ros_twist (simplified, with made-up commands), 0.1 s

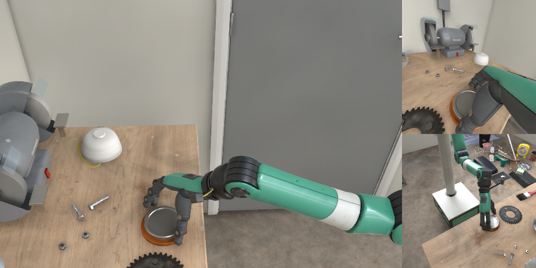R 779 -148 914, 37 17 -91, 54 -84 6, 109, tips 22 -7 154, 30 122 155, 6 124 154. Camera 740 522 1760, -5 -76 -65, -100 6 2

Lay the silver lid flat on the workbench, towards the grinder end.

twist: {linear: {x: 0.000, y: 0.000, z: 0.000}, angular: {x: 0.00, y: 0.00, z: 0.00}}
gripper: {position: 0.089}
thumb: {thumb_x: 0.000, thumb_y: 0.000, thumb_z: 0.000}
index: {index_x: -0.001, index_y: -0.021, index_z: 0.002}
middle: {middle_x: 0.000, middle_y: -0.025, middle_z: 0.000}
